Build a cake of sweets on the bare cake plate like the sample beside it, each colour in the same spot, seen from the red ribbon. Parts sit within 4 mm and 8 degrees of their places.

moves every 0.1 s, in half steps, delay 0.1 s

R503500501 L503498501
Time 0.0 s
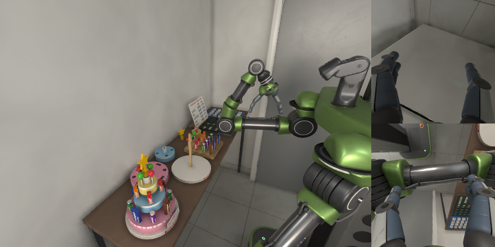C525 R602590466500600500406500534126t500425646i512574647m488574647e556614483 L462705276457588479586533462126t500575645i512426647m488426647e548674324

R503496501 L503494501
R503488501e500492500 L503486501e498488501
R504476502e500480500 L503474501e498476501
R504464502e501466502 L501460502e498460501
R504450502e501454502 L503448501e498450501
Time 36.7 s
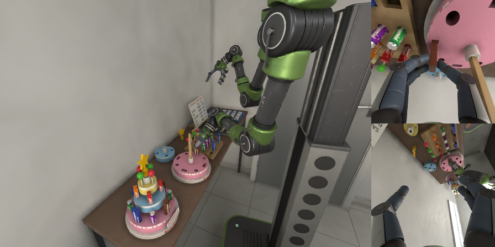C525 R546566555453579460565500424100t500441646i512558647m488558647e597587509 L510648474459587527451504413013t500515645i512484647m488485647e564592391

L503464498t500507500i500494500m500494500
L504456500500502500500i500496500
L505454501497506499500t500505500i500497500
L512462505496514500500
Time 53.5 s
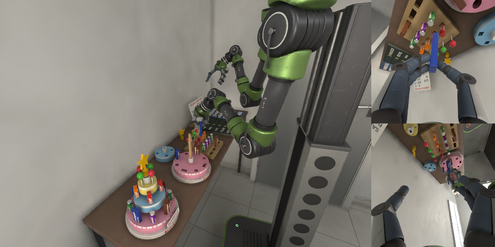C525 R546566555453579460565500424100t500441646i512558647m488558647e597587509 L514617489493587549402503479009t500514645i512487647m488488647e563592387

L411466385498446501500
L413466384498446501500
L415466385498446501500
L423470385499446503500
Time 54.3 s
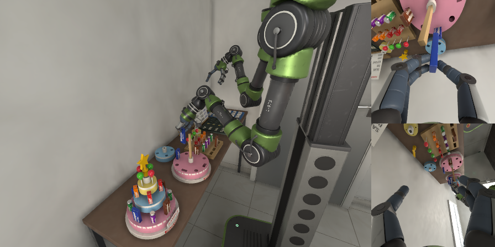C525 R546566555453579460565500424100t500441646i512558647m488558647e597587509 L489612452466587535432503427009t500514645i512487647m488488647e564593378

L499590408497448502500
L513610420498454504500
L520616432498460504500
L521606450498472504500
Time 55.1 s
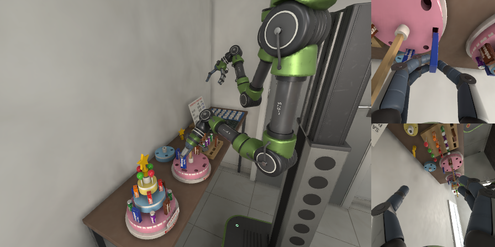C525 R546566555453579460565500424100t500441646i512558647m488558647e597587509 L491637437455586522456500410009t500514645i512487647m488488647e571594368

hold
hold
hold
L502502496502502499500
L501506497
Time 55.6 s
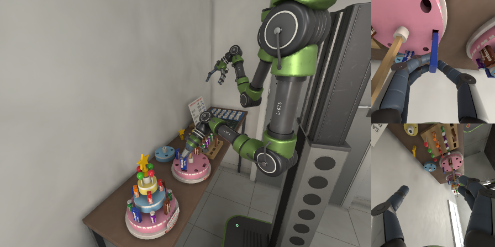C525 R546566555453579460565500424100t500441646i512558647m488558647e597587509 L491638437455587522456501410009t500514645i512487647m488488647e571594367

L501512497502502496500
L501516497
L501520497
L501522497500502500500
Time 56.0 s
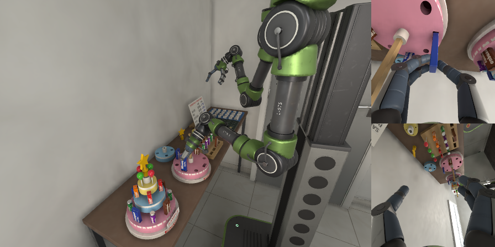C525 R546566555453579460565500424100t500441646i512558647m488558647e597587509 L491640437457587524455502410009t500514645i512487647m488488647e571594367

L501526497
L501532497
L502534499
L502532499
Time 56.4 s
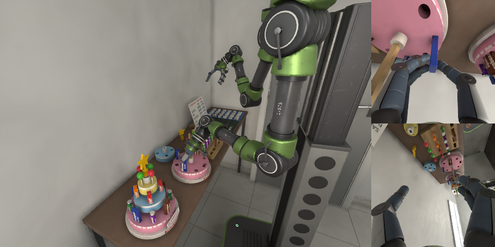C525 R546566555453579460565500424100t500441646i512558647m488558647e597587509 L491645437457587524455502411009t500514645i512487647m488488647e571594367

L502522499
L501512497
hold
hold
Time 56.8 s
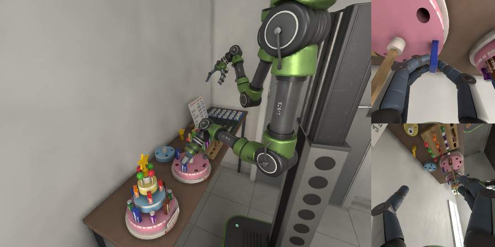C525 R546566555453579460565500424100t500441646i512558647m488558647e597587509 L491648437457587524455502411009t500514645i512487647m488488647e571594367

hold
Lt500493498i500507498m500506498
L501496497t500498499i500502499m500502499
Lt500501500i500499500m500499500
L502492499t500502500i500498500m500498500
L502480499t500503500i500497500m500497500
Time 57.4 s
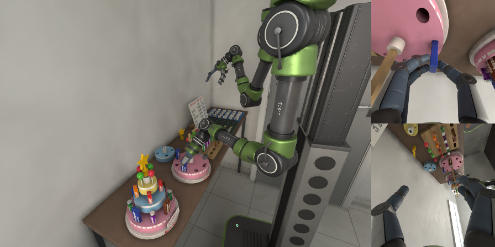C525 R546566555453579460565500424100t500441646i512558647m488558647e597587509 L491648437457587524455502411012t500515645i512486647m488486647e571594367

L503462498t500504500i500496500m500496500
L506446499500502500500t500506500i500493500m500493500
L512432500499504498500
L526416505494512494500
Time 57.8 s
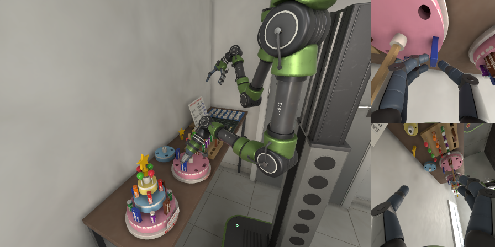C525 R546566555453579460565500424100t500441646i512558647m488558647e597587509 L492642437457587524454502411022t500520646i512481647m488481647e571594367

L541400510489522490500
L554390521486532485500
L563388528487538482500
L565396538488542479500
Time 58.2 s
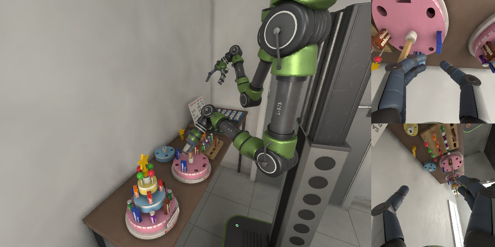C525 R546566554453579460565500424100t500441646i512558647m488558647e597587509 L499625440466591524442500418027t500522646i512479647m488479647e570594368

L562408549489544481500
L559428560490546483500
L556446567489548486500
L555466572491548489500
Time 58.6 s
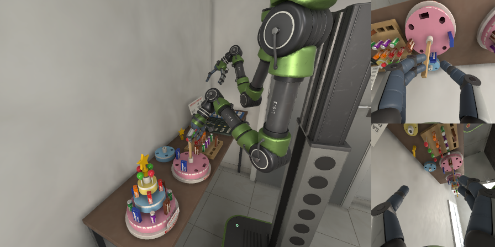C525 R546566555453579460565500424100t500441646i512558647m488558647e597587509 L508614447480595524427502432027t500522646i512478647m488479647e567594375

L553484578490548492500
L552502581491550493500
L551518582491550496500
L551532582492550498500
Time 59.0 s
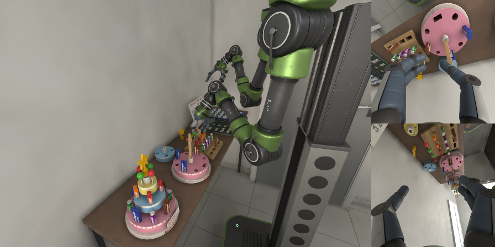C525 R546566555453579460565500424100t500441646i512558647m488558647e597587509 L516611460490597523411502453027t500522646i512478647m488479647e564593382

L552540583493550500500
L552548583496550500500
L552550583496550500500
L553552582496550500500
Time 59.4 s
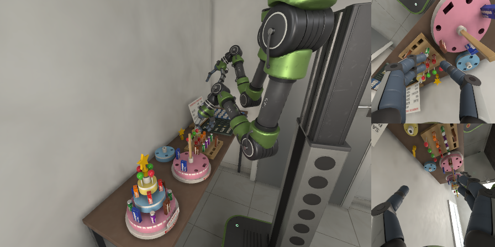C525 R546566555453579460565500424100t500441646i512558647m488558647e597587509 L524618473496598520402501479027t500522646i512478647m488479647e564592388

L554550584498550501500
L554550584498550501500
L554552584498550501500
L556552583498550501500
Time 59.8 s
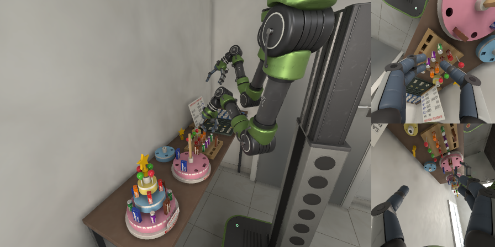C525 R546566555453579460565500424100t500441646i512558647m488558647e597587509 L532626487501598518400500506027t500522646i512478647m488479647e565591394

L556552583500550500500
L553550578500548500500
L550546573500546500500
L542542559500538500500
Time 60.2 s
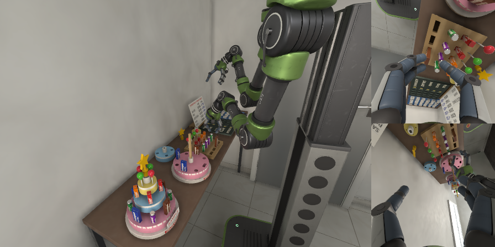C525 R546566555453579460565500424100t500441646i512558647m488558647e597587509 L540634500506599516405500532027t500522646i512478647m488479647e565589401

L533538543503528501500
L521540527503518501500
L513540513
L507532503
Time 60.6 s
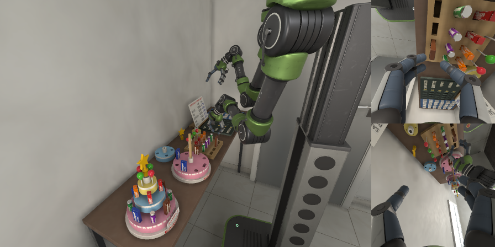C525 R546566555453579460565500424100t500441646i512558647m488558647e597587509 L545641507508599515411500546027t500522646i512478647m488479647e565588405

hold
hold
hold
hold
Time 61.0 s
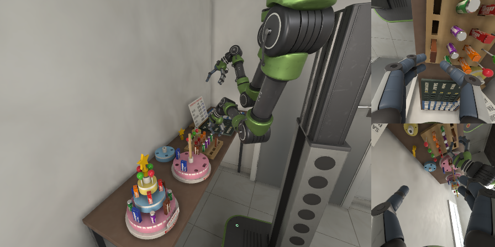C525 R546566554453579460565500424100t500441646i512558647m488558647e597587509 L546644508508599515412500547027t500522646i512478647m488479647e565588405

hold
L501512497
L501526497500502500500
L502538499
L502538499
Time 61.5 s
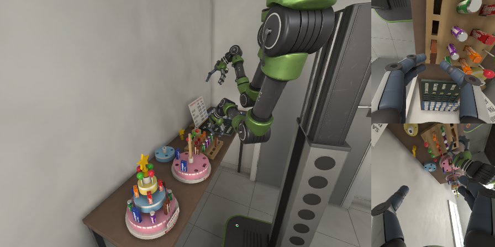C525 R546566555453579460565500424100t500441646i512558647m488558647e597587509 L546647508508599515412500547027t500522646i512478647m488479647e565588405

L502534499
L501528497
L501518497
hold
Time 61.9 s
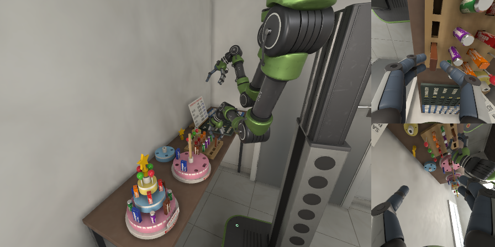C525 R546566555453579460565500424100t500441646i512558647m488558647e597587509 L546652508508599515412500548027t500522646i512478647m488479647e565587405

hold
hold
hold
Lt500495500i500506500m500506500
hold
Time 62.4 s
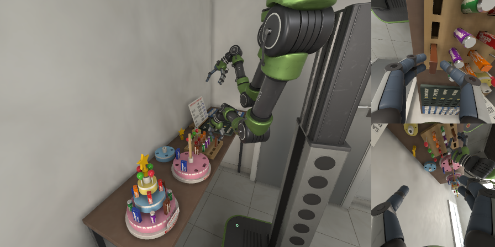C525 R546566555453579460565500424100t500441646i512558647m488558647e597587509 L546653508508599515412500548025t500522646i512479647m488479647e565587405

Lt500495500i500506500m500506500
Lt500495500i500507500m500506500
Lt500495500i500506500m500506500
Lt500495500i500507500m500506500
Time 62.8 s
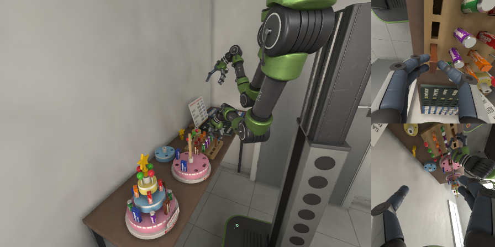C525 R546566555453579460565500424100t500441646i512558647m488558647e597587509 L546653508508599515412500548011t500515646i512487648m488487647e565587405

Lt500499499i500502499m500502499
Lt500495498i500505498m500504498
Lt500491496i500507496m500506497
Lt500489496i500508497m500508497
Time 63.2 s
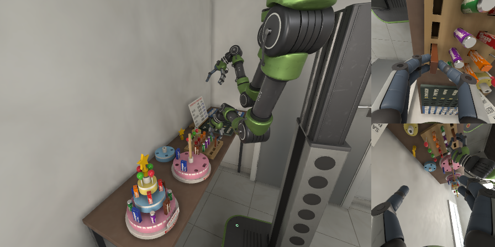C525 R546566555453579460565500424100t500441646i512558647m488558647e597587509 L546653508508599515412500548010t500515646i512488647m488488647e565587405

L501488497i500508497
L501472497
L500458496
L497452490
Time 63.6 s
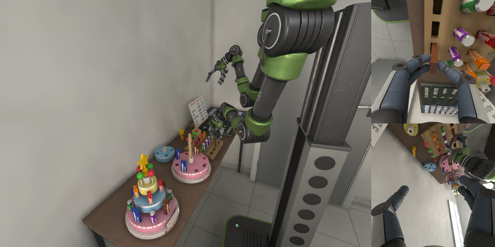C525 R546566555453579460565500424100t500441646i512558647m488558647e597587509 L546650508508599515412500548009t500514645i512488647m488488647e565588405

L490452471
L478456443
L464462412
L453464386
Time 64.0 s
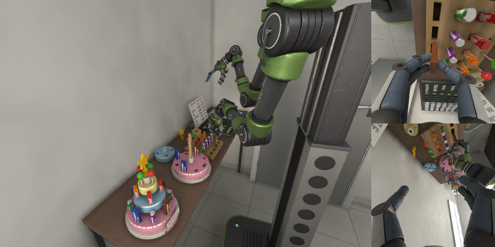C525 R546566555453579460565500424100t500441646i512558647m488558647e597587509 L543643501508599515412500548009t500514645i512488647m488488647e565590398

L445468368
L442472360
L440474356
L440476356
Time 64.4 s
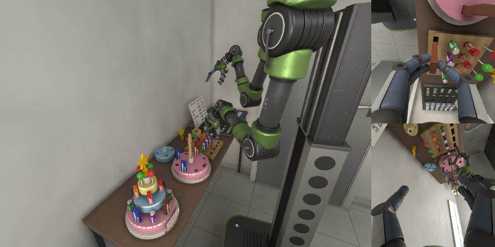C525 R546566554453579460565500424100t500441646i512558647m488558647e597587509 L534639481508598516412500548009t500514645i512488647m488488647e566593380

L440478356500498500500
L440480356
L445484365
L451492378
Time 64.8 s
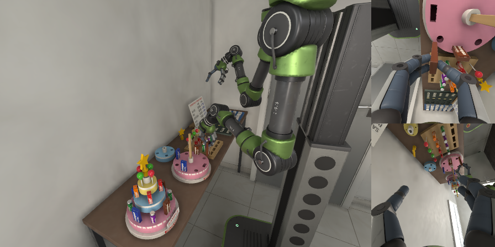C525 R546566555453579460565500424100t500441646i512558647m488558647e597587509 L524635459508598516412500547009t500514645i512488647m488488647e572593364

L463502406
L477514437
L489518465
hold
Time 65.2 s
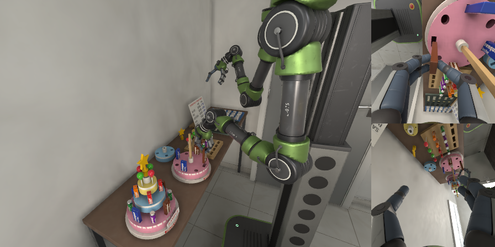C525 R546566554453579460565500424100t500441646i512558647m488558647e597587509 L519637447508598516412500547009t500514645i512488647m488488647e577592358

hold
L500502496
hold
hold
hold
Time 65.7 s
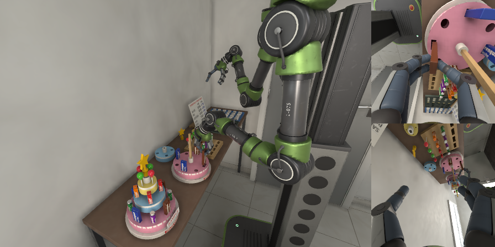C525 R546566554453579460565500424100t500441646i512558647m488558647e597587509 L519638446508598515412500547009t500514645i512488647m488488647e578592357

L502502499497498499500
L502506499496498498500
L503512498496498498500
L503516498
L502520496
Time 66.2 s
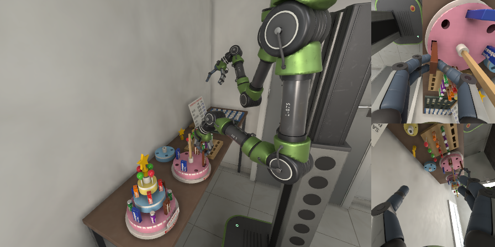C525 R546566555453579460565500424100t500441646i512558647m488558647e597587509 L519639446509599514411502546009t500514645i512488647m488488647e577592358

L501522497
L501528497
L501532497
L501534497
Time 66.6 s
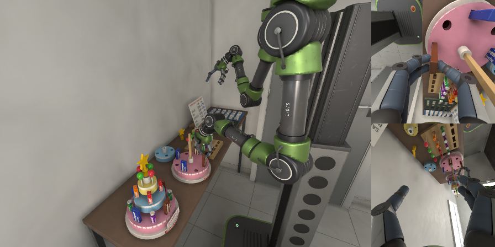C525 R546566554453579460565500424100t500441646i512558647m488558647e597587509 L519643446509599514411502546009t500514645i512488647m488488647e577592358

L501532497
L501524497
hold
hold
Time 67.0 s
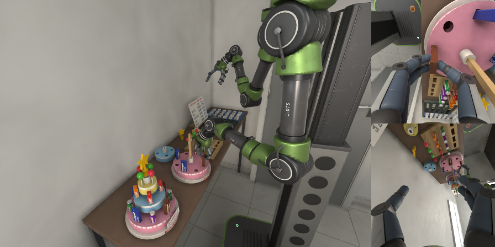C525 R546566555453579460565500424100t500441646i512558647m488558647e597587509 L519648446509599513411502546009t500514645i512488647m488488647e577592358

hold
hold
L502498499t500493498i500506498m500506498
L502496499t500498499i500502499m500502499
Lt500501500i500499500m500499500
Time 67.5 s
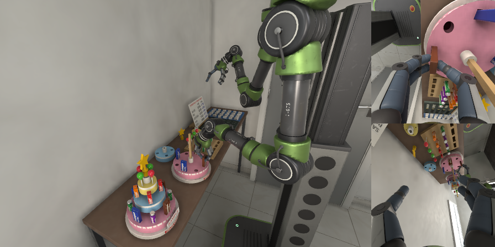C525 R546566555453579460565500424100t500441646i512558647m488558647e597587509 L519648446509599514411502546010t500515645i512488647m488488647e577592358

L501492497t500502500i500498500m500498500
L501480497t500503500i500497500m500497500
L501466497t500504500i500496500m500496500
L504456502500498500500t500508500i500491500m500492500
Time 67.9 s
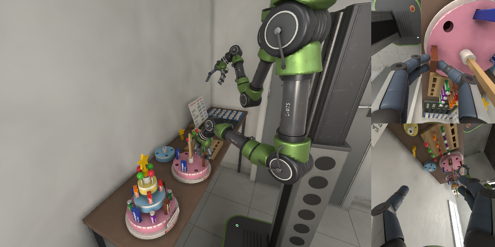C525 R546566555453579460565500424100t500441646i512558647m488558647e597587509 L519646446509599514411502546016t500518646i512485647m488485647e577592358

L509456511500494500500t500506500
L522464533502488499500
L535476556503480501500t500501500
L550488584504470500500
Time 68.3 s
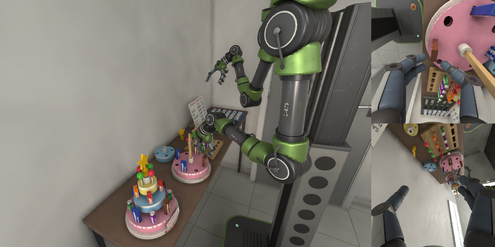C525 R546566554453579460565500424100t500441646i512558647m488558647e597587509 L522640452508599515408501540029t500524646i512477647m488478647e575593360

L559498602505464501500
L557504620507458500500
L549508629507456500500
L531508635509454499500
